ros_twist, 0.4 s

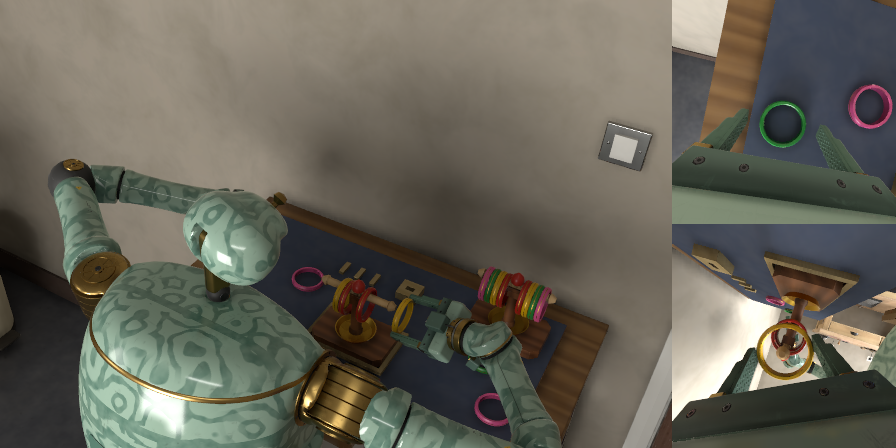R 453 -177 988, 20 93 -31, -87 2 -50, 75. L 500 264 914, 37 0 -93, 0 -100 0, 95. Base. Camera -607 -587 2085, 70 38 -61, 50 -86 3

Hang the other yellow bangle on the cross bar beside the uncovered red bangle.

right_twist: {linear: {x: 0.004, y: 0.024, z: -0.004}, angular: {x: 0.00, y: 0.00, z: 0.02}}
right_gripper: {position: 0.070}
left_twist: {linear: {x: 0.000, y: 0.000, z: 0.000}, angular: {x: 0.00, y: 0.00, z: 0.00}}
left_gripper: {position: 0.095}
cmd_vel: {linear: {x: 0.000, y: 0.000}, angular: {z: 0.000}}
